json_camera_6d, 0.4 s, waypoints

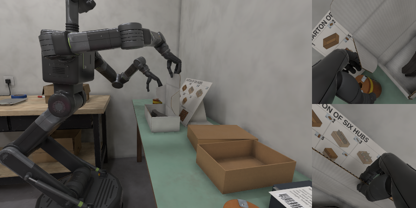R 106 -172 1016, -2 98 21, 98 -2 19, 0, tips 16 38 124, 21 49 125, 5 50 124, -12 50 122, -28 50 109. L -17 -101 1223, -2 98 21, -100 -3 4, 61, tips 15 -9 124, 21 -85 125, 4 -85 125, -13 -85 122, -27 -87 109. Base. Camera 343, 2 -98 -21
{"right": {"position": [0.106, -0.172, 1.016], "rotation": [-0.187, -0.213, 0.959, 0.982, -0.021, 0.187], "gripper": 0.000, "thumb": [0.016, 0.038, 0.124], "index": [0.021, 0.049, 0.125], "middle": [0.005, 0.050, 0.124], "ring": [-0.012, 0.050, 0.122], "little": [-0.028, 0.050, 0.109]}, "left": {"position": [-0.017, -0.101, 1.223], "rotation": [-0.043, 0.208, -0.977, -0.999, -0.029, 0.038], "gripper": 0.061, "thumb": [0.015, -0.009, 0.124], "index": [0.021, -0.085, 0.125], "middle": [0.004, -0.085, 0.125], "ring": [-0.013, -0.085, 0.122], "little": [-0.027, -0.087, 0.109]}, "base": [0.000, 0.000, 0.000]}

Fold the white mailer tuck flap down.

{"right": {"position": [0.106, -0.169, 1.017], "rotation": [-0.182, -0.212, 0.960, 0.983, -0.017, 0.183], "gripper": 0.000, "thumb": [0.021, 0.076, 0.103], "index": [0.019, 0.027, 0.113], "middle": [0.005, 0.042, 0.119], "ring": [-0.011, 0.043, 0.119], "little": [-0.027, 0.048, 0.109]}, "left": {"position": [-0.020, -0.096, 1.196], "rotation": [-0.159, 0.202, -0.966, -0.987, -0.055, 0.151], "gripper": 0.059, "thumb": [0.015, -0.009, 0.124], "index": [0.022, -0.081, 0.126], "middle": [0.004, -0.086, 0.125], "ring": [-0.013, -0.085, 0.122], "little": [-0.027, -0.087, 0.109]}, "base": [0.000, 0.000, 0.000]}
